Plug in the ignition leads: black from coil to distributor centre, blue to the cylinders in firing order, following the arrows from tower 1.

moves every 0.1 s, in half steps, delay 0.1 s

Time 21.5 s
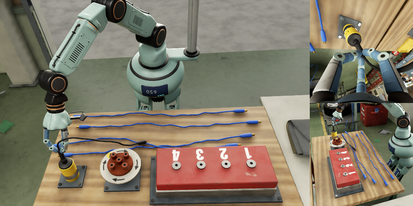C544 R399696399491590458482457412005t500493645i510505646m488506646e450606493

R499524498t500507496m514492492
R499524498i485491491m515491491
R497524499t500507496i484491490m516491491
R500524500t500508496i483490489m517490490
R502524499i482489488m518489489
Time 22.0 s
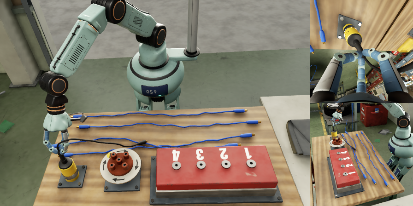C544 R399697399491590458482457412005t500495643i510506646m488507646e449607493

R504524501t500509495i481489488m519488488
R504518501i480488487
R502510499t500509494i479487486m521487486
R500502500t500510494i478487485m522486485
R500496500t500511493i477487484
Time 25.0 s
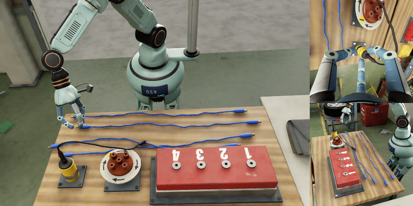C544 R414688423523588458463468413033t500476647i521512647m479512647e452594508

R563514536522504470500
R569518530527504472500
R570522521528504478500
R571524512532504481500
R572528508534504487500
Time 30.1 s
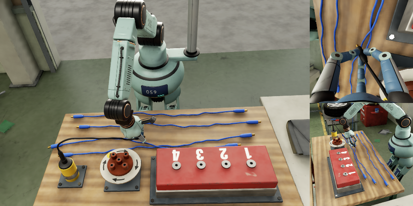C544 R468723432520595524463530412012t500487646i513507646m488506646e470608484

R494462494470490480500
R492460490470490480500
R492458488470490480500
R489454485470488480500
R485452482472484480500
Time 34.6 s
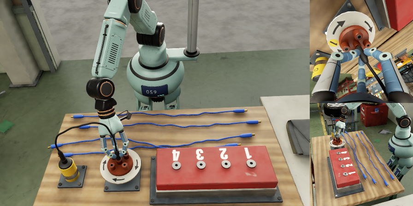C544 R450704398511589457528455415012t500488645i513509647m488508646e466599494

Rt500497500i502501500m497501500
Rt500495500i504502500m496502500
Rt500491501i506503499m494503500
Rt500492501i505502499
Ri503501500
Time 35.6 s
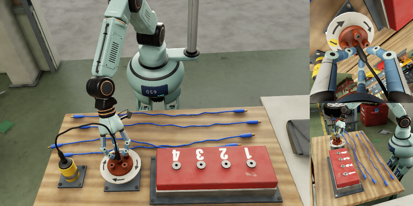C544 R451703398511590457528456415030t500477646i520512647m480512647e467599494

R503480497504498499500
R501490496
R499498498501500497500
hold
hold
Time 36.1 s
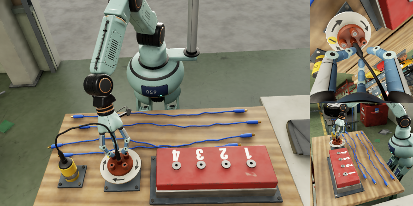C544 R451698397513591460528458414030t500477646i520512647m480512647e467598495

Rt500504500i495497500m504497500
hold
Rt500504500i495497500m504497500
Rt500504501i495497500m505497500
Rt500504501i495497500m505498500
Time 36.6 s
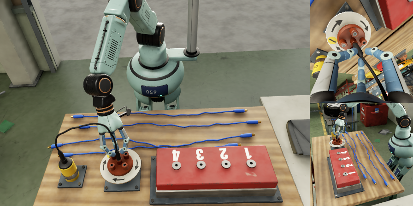C544 R451698397513591460528458414021t500481646i516509647m484509647e467598495

Rt500505500i495497500m505498500
Rt500501500i495497500m505497500
Rt500500499i495497499m500499499
Rt500507497i492495495m508495495
Rt500518491i480489486m521488486
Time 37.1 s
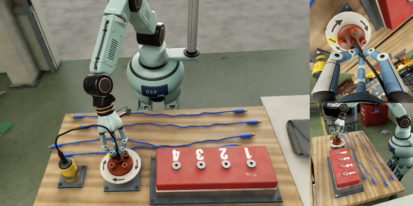C544 R451698397513591460528458414012t500484647i510506648m487507647e467598495

R500500500t500522488i477487482m525486482
Rt500520489
Ri477486482
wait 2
R498502501
R497504503t500519489i476486481m525485481
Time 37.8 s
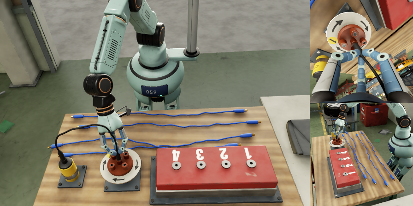C544 R451698397513591460528458414008t500488645i509505646m489506646e467598495

R497506505
R499510503t500521487i473484477m528484478
R500514500t500523485i471482474m531482475
R500520500t500524484i469482472m532481473
R500526500t500523485i470481473
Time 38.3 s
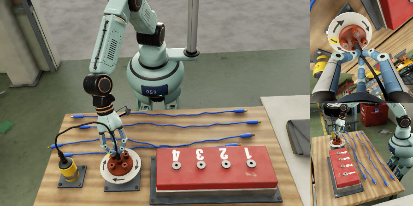C544 R451699398513590459528457414007t500490645i509506646m489507646e467598495

R500530500
R501530497
R501530496
R501524497
hold
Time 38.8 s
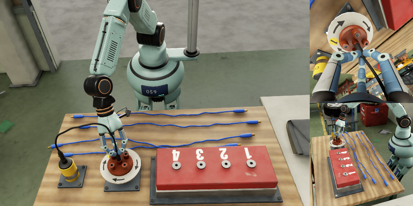C544 R451701398513590459528457414006t500491643i509507646m489508646e466599494

R502526499
R503524501
R503514501
R502506499
R501500497
R502496499
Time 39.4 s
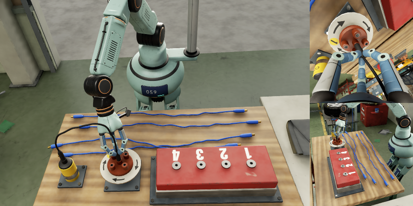C544 R451700398513590459528457414006t500492643i509507646m489508646e466599495

R502496499
Rt500516491i475484480m526484480
Rt500515491i476485481m525485481
Rt500514492i477486483m524486483
Rt500514492i478487483
Rt500509495i483490488m518489488
Rt500500499i496497496m506496496
Rt500493502i504502500m498501500
Rt500493503i506503501m497502500
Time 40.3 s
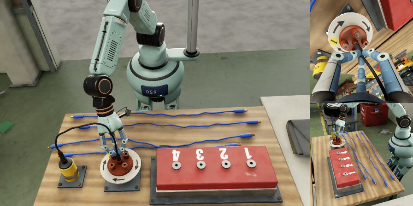C544 R451700398513591460528458414007t500490644i509505646m488506647e467599495

Rt500494502i506504501m497503500
R499500503t500493501i507505501m494504500
R497488505t500495500i504503500m496503500
R495472510t500497500
R490456520501498502500
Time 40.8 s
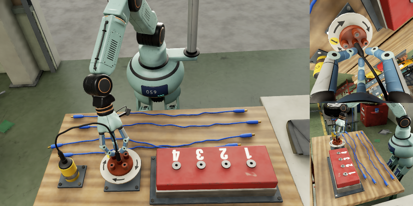C544 R451699398513591460528458414025t500479647i518510647m482510647e467598495

R483450531499496504500
R467462540498490513500
R454482545499482522500t500497500i503502500m497501500
R449496542501478527500
R450504540501476529500
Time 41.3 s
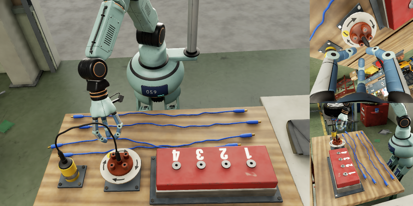C544 R443689407508591459539460417028t500478647i519511646m481511647e468591505

R453510537501476527500
R451512535501478527500
R450514534503478528500
R451518531506478530500
R451520529506478530500
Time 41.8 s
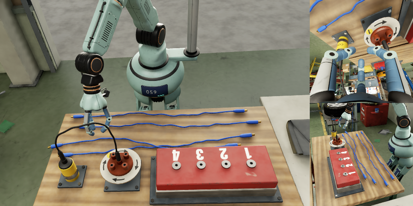C544 R429691417493591460565474429033t500476647i521512647m479512647e467588510

R451520529507478527500
R451522529509478528500
R452526527509480528500
R453526524511480528500
R453526524511480528500
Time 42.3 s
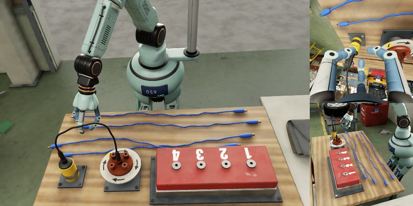C544 R417696424478590463582496442033t500476647i521512647m479512647e465589510

R451526523513480527500
R451528523515480527500
R453530522515482527500
R452530520516482528500
R453530518518482528500
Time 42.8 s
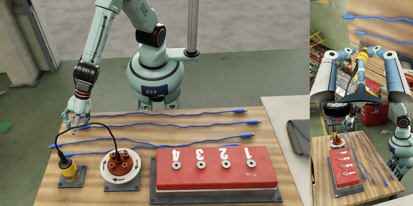C544 R402705431461587468589526462033t500476647i521512647m479512647e461592506

R454530515519482525500
R454532513521482525500
R454532513523482524500
R456534513523482524500
R456536513523482524500
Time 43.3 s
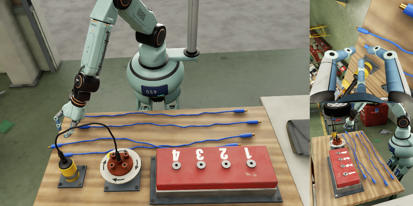C544 R389714436447581476585551485033t500476647i521512647m479512647e456598500

R459538509524484522500
R460540507526484521500
R464542506521486518500
R470544504517490513500
R479538501
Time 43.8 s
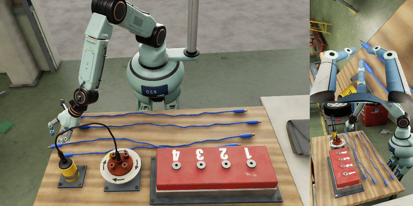C544 R378725439435574484573567511033t500476647i521512647m479512647e449608491

R487530500503498503500
R496516499
hold
hold
hold
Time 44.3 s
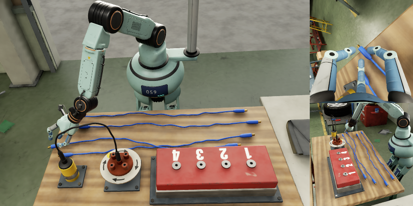C544 R375731439433573486571569516033t500476647i521512647m479512647e446613488

R496514493t500501500i500499500m501500500
R494526487499500498500t500505498i495497498m506497498
R494528489t500503500i497498500m503499500
R499522496t500504499i495497498m505497498
R500518500t500502501i498499501m502499501
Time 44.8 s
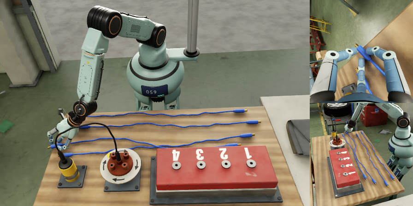C544 R374736437433573485571568516026t500479646i518510646m482510646e445617486

R500516500t500504501i497499501m503498501
R500514500i498499501m502499501
R500514500t500505500i497500501m503500501
Ri501504501m499504501
Rt500507497i494501498m506501498
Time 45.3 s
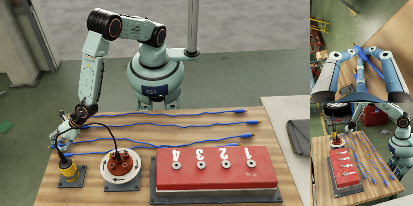C544 R374739437433573485571569515016t500483647i515504645m486504646e444619484

Rt500512494i487497494m513497494
Rt500516491i482494490m518494490
hold
Ri483494491
R498508501t500513493
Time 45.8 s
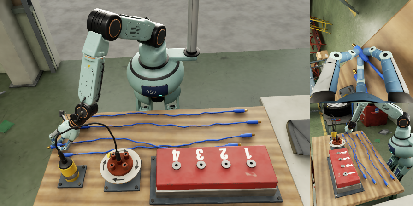C544 R374739437433572485571569515012t500485646i514504644m487504645e444619484

R498500501
R500490500
R501474502
R503456503499502498500t500507497i481493490m518494490
R511434507493508498500m518493490
